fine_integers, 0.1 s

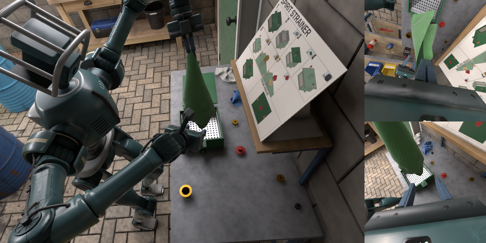R 479 -76 345, 22 74 -64, 96 -28 1, 50. L 464 125 494, 21 -44 -87, 96 26 10, 2. Base. Camera 571 -500 928, -19 61 -77, 98 13 -13
47873,-7629,34549,-19696,-14810,-9326,4965,46394,12492,49373,16559,20970,-3066,179,0,0,0

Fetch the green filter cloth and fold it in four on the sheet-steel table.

47541,-6846,34116,-19589,-14473,-9723,4965,46594,13088,49312,17936,20470,-1711,0,1,0,0
